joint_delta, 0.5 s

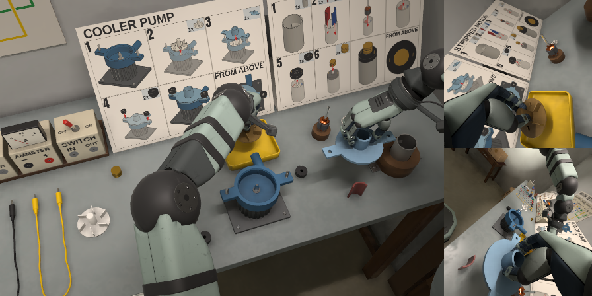R joints 140 32 33 88 14 -55 -91, 521 -163 163, -1 -1 -100, 10 100 -1, 26, tips 13 18 104, 18 57 105, 3 58 106, -10 51 102. L joints 117 8 49 65 32 -19 -48, 658 34 90, 0 0 -100, -86 52 0, 8, tips 13 -28 104, 17 -47 105, 3 -50 105, -10 -43 102. Torso joints 631. Base. Camera 83 206 863, 55 -10 -83, -19 -98 0

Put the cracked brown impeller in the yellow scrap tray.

R500500500500500499500485t501520495i499490497m501490496r500501500 L488502497506489517501492t500491497i500507498m500505498r500500500 B500500500
